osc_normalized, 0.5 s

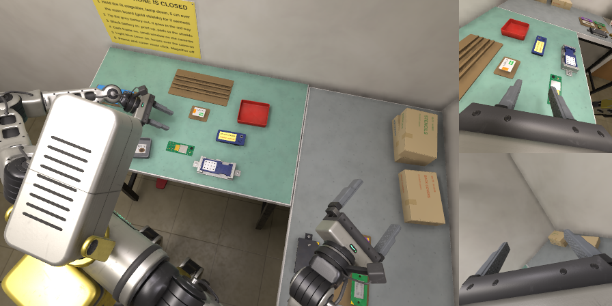R 419 -438 452, 98 -16 -7, -18 -92 -35, 110. L 458 217 78, 35 -73 -59, -90 -44 1, 54. Base. Camera 140 -277 1038, 33 22 -92, 58 -82 1

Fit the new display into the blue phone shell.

[0.000, 0.000, 0.000, 0.000, 0.000, 0.000, -1.00, 0.621, -0.211, -0.046, -0.028, -0.009, -0.130, 0.02, 0.000, 0.000, 0.000]
